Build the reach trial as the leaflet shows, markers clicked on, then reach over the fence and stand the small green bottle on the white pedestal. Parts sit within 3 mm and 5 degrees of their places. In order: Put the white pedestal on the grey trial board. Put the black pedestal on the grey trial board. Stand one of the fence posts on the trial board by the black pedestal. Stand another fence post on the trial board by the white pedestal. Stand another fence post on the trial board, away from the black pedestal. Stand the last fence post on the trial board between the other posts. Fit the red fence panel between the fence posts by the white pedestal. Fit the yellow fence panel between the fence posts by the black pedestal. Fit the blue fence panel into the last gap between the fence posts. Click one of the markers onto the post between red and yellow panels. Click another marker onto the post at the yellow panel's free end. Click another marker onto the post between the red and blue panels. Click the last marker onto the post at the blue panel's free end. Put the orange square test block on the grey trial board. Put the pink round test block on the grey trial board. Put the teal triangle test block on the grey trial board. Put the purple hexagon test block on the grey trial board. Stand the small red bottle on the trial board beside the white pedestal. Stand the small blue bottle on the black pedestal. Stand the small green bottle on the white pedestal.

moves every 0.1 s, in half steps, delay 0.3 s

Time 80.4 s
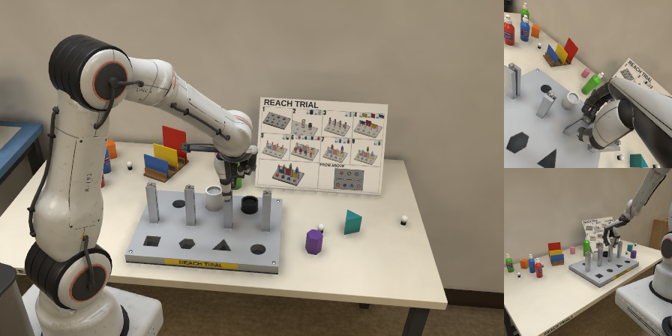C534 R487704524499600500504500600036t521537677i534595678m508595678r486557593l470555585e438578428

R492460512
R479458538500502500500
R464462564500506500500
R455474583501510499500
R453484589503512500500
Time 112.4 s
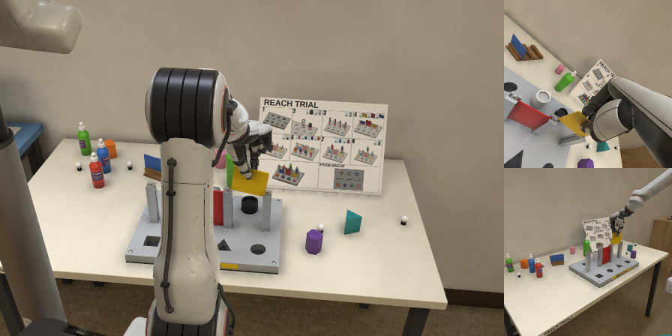C534 R502688523520598507520489597000t519553676i532571678m507572678r486561579l469560572e479576396

R500472497
R501474496
R500480497
R501484499
hold
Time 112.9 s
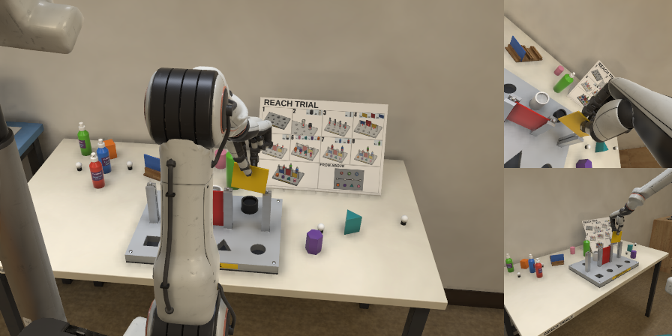C534 R502685524520598507520489597000t519553676i532571678m507572678r486561579l469560572e479576394

hold
hold
hold
R501498499499500501500
R503498497497494506500
R505498497499488510500
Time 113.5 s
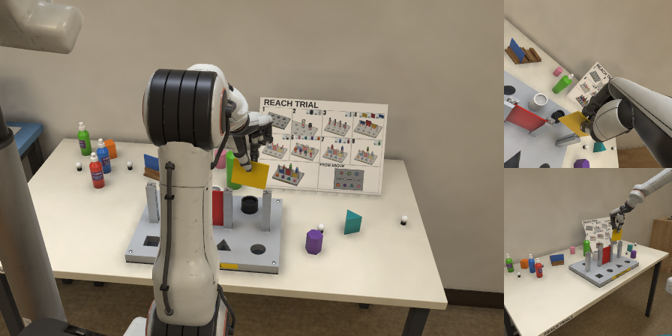C534 R502682524520598507520489597000t519553676i532571678m507572678r486561579l469560572e478576393

R508498497498488511500
R508498497499488510500
R504502498502492507500
R504506498
R503510497
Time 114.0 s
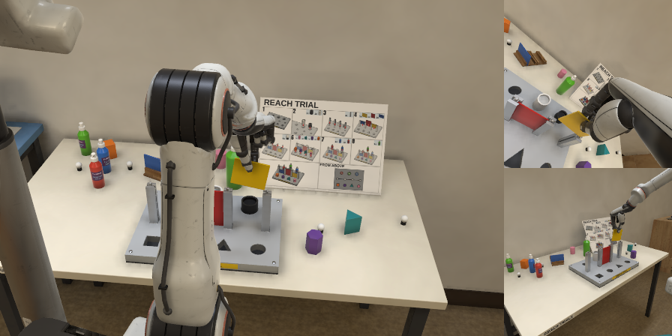C534 R502682523514599506514492599000t519553676i532571678m507572678r486561579l469560572e480576393

R500510497
R500510497
R500510497
R501510499499500499500
R501508499498500496500
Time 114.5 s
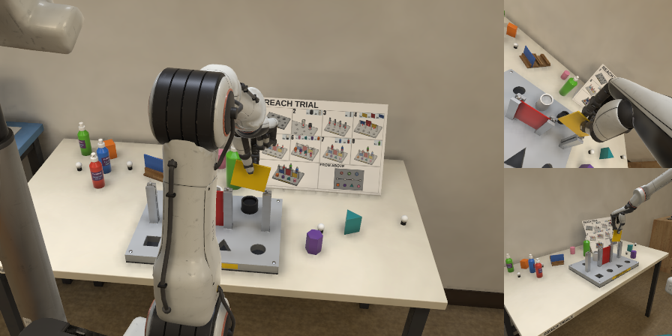C534 R503684524510599507511492599000t519553676i532571678m507572678r486561579l469560572e480576394

R499508499500500492500
R494510497500500492500
R491508498500500492500
R491506498499500489500
R490506499499500489500
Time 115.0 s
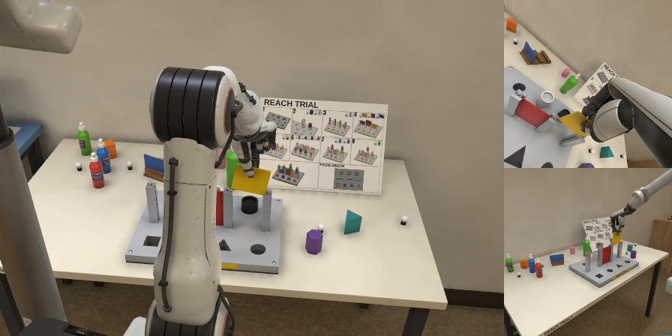C534 R503687523514599506510492599000t519553676i532571678m507572678r486561579l469560572e480576396

R490508499500500492500
R493508499500500492500
R491510498498500490500
R491510498498500490500
R493506499501500493500i496482492m500482489
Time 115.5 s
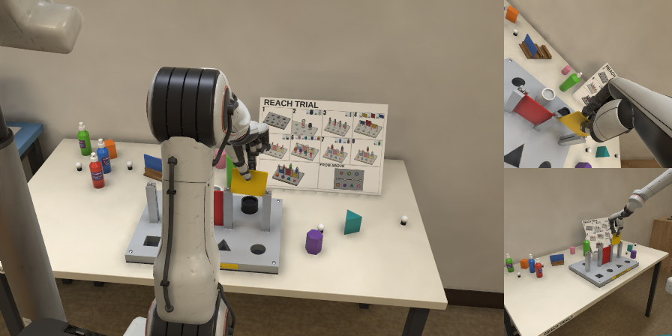C534 R501690524522597506510492599000t519553676i532571678m507572678r486561579l469560572e479577397

hold
hold
hold
R501514499
R500530497
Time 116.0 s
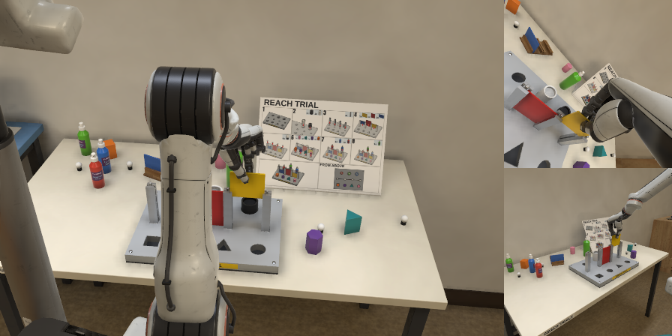C534 R499692524529596505509492599000t520553676i532571678m508572678r486561579l469560572e478577399

R501548496
R501552496501498499500
R501558496
R500558497
R501554499
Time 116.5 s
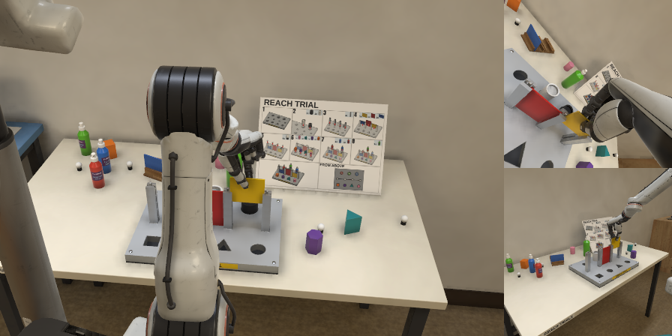C534 R499698524529596505509492599000t520553676i532571678m508572678r486561579l469560572e478578402

R500552497
R500542497
R500532497
R501520499
R501514499
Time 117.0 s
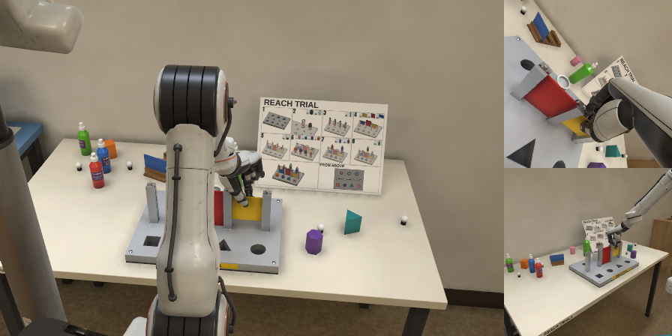C534 R499714523529595506508492599000t520553676i532571678m508572678r486561579l469560572e479582411

hold
hold
hold
Rt506526490i497486494m500487492
Rt502509497i499495498m500495497
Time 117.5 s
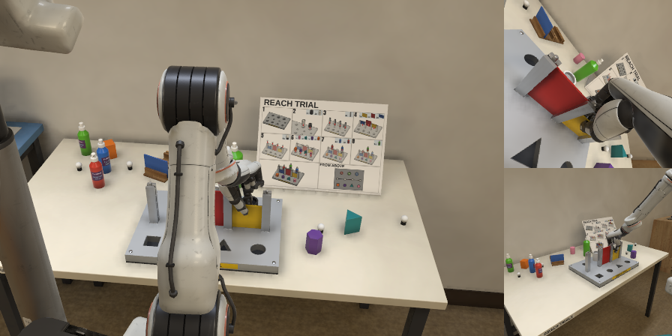C534 R499720524529595506508491599000t520553676i532571678m508572678r486561579l469560572e479584416

Rt500499500i500501500m499500500
Rt500499500i500501500m499501500
Rt500499500i500502500m499502500
Rt500498500i499502500m500502500
Rt500495500i500507500m500507500r500499502l500499502
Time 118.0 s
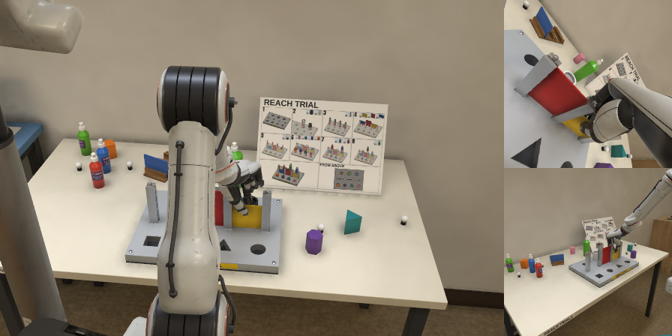C534 R499720523529595506508491599001t520551676i533573678m508573678r486561579l469560572e479584416

Rt501490500i500513500m500513500r500496504l499500504
Rt502487500i501521501m501517500r500498508l500498505
Ri501515500m501514500r500499506l502497508
Rt501496500r500500504l502497505
Rt500501500r500500503l501498504
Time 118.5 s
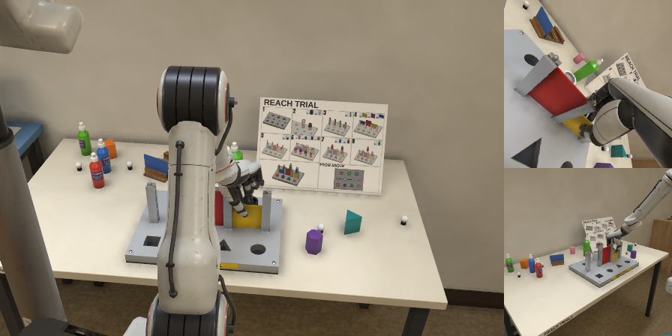C534 R499720523529595506508491599020t520543677i532584678m508585678r486558583l468559575e479584416

Rr500500503l500500503
Rr500500503
Rr500500503l501500502
Rr500500503
R500496497
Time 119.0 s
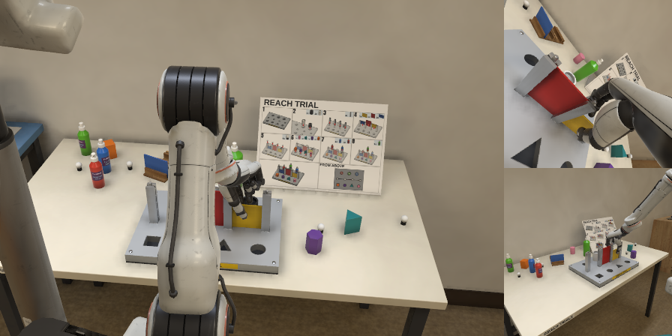C534 R499720523529595506508491599037t521537677i533596678m509595678r486557591l469556583e479584416

R500486497
R500476497
R501470499
R501468499
R501468496
R501468496
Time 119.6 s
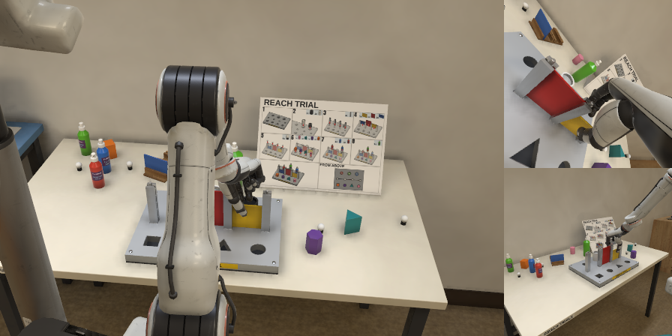C534 R499716523529595506508491599037t521538677i533596678m509595678r486557594l470556585e479583414

R500470497
R501468499
R501468499
R501468499
R499464499
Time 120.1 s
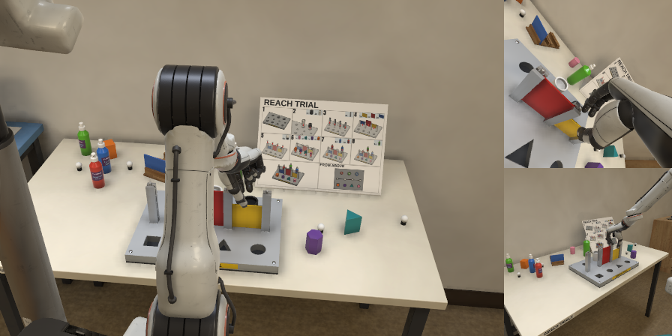C534 R499708523529595506508491599037t521538677i533596678m509596678r486557594l470556585e479580408

R493458502500502500500
R475448516500506500500
R454446534499510499500
R432462546499512499500
R418482556499512499500
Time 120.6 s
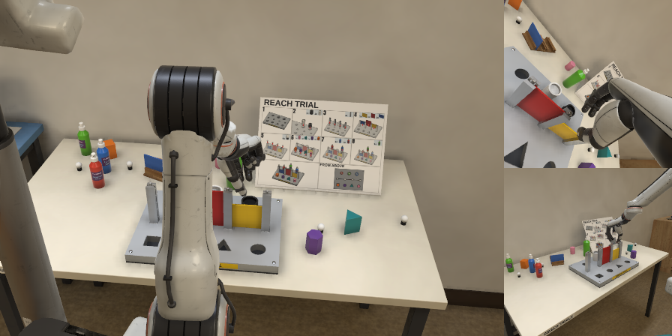C534 R498698524529595506510491599037t521538677i533596678m509595678r486557594l470556585e478578403

R416496561499512499500
R416504561500512500500
R424514555503512500500
R439522545501510499500
R462526528
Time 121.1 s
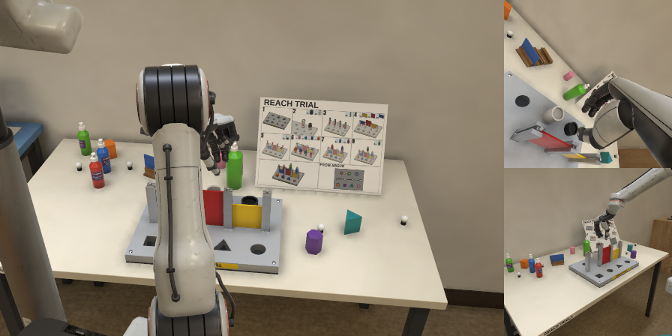C534 R476692540531595500522493597037t521538677i533596678m509596678r486557594l470556585e470584415

R481524512
R496512502
hold
R503496497501500501500
hold
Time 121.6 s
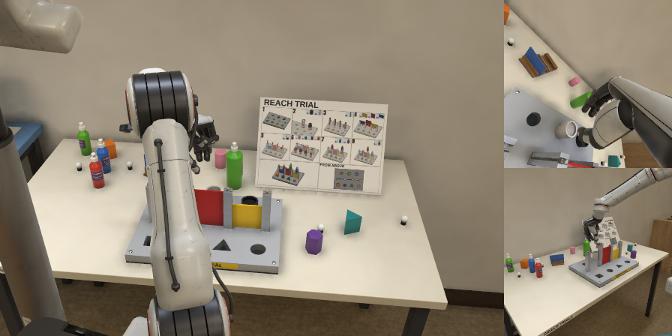C534 R466698547532595499526493596037t521538677i533596678m509596678r486557594l470556585e464590425

B501501500
R500498497 B507506500
B518515500
B529525500
B537532500
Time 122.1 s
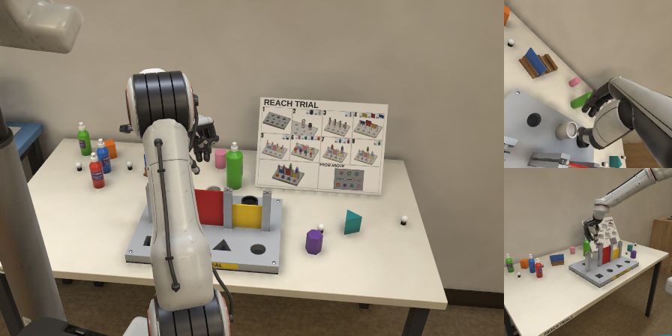C534 R466698548531595499527492596037t521538677i533596678m509596678r486557594l470556585e464590425

B539534500
B536531500
B526523500
B515513500
hold
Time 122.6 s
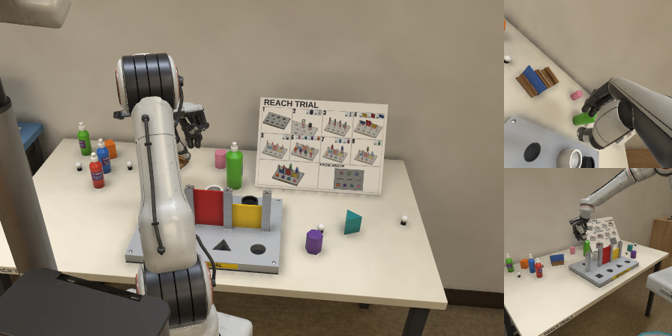C534 R457699569531595499526492596037t521538677i533596678m509596678r486557594l470556585e456590444

hold
hold
hold
hold
R501498499
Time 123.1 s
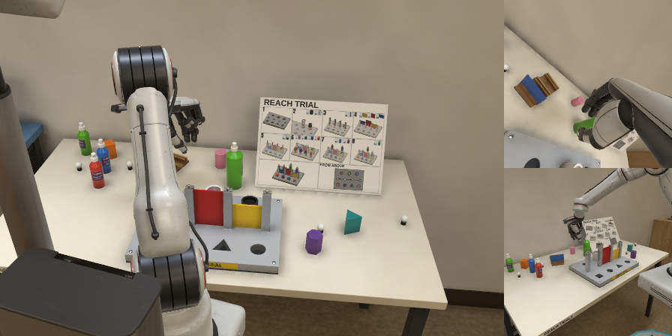C534 R455698575531595499527492596037t521538677i533596678m509596678r486557594l470556585e453590453

hold
hold
R488504508
R469510520500502500500
R447518536500508500500
R432522546500512500500
